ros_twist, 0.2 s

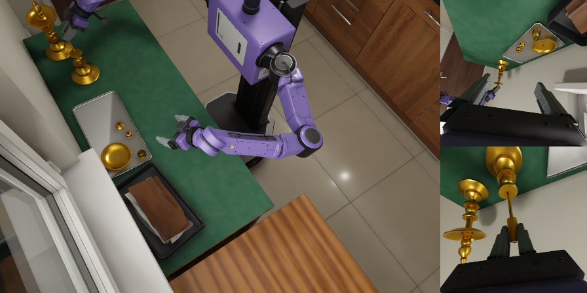R 658 -352 254, 65 -15 -75, 24 97 1, 20. L 534 215 259, 29 -76 -58, 93 36 0, 93. Base. Camera 752 721 1335, -28 -30 -91, -83 56 7

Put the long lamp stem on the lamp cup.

right_twist: {linear: {x: 0.001, y: 0.000, z: -0.051}, angular: {x: 0.00, y: 0.00, z: 0.00}}
right_gripper: {position: 0.010}
left_twist: {linear: {x: 0.000, y: 0.000, z: 0.000}, angular: {x: 0.00, y: 0.00, z: 0.00}}
left_gripper: {position: 0.093}
cmd_vel: {linear: {x: 0.000, y: 0.000}, angular: {z: 0.00}}
